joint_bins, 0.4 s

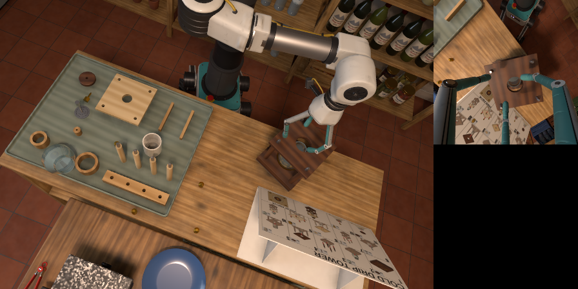R joints 84 3 -89 83 83 -91 -10, 569 140 228, 0 -1 -100, 1 100 -1, 79, tips 0 -46 199, 40 23 199, -40 23 199. Torso joints 453. Base. Camera 952 -238 1037, -39 14 -91, 1 99 15

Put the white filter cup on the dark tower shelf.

122 174 124 168 121 135 117 116 128 128 128 128 128 128 128 128 128 129 128 128 128
